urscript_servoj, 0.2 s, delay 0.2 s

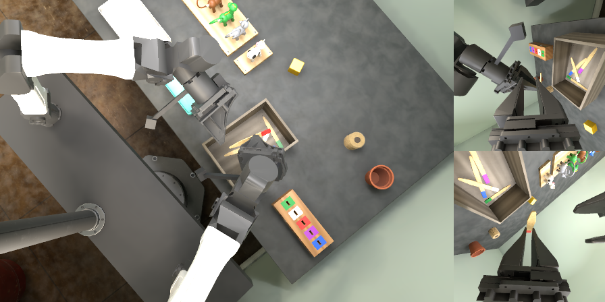R joints 16 -16 130 11 89 56, 413 -156 1007, 78 24 -58, 30 67 68, 11. L joints 37 19 93 18 45 54, 347 -98 1048, 1 -89 -45, 8 45 -89, 24. Camera 277 -196 1814, 8 8 -99, 73 -68 1
servoj([0.2864, -0.2781, 2.2704, 0.1992, 1.5585, 0.9757]) # right
rq_move(218) # right
servoj([0.6448, 0.3311, 1.6149, 0.3225, 0.7842, 0.9489]) # left
rq_move(173) # left

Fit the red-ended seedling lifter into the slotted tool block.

rq_move(224) # right
servoj([0.6454, 0.4632, 1.5205, 0.3220, 0.7710, 0.9015]) # left
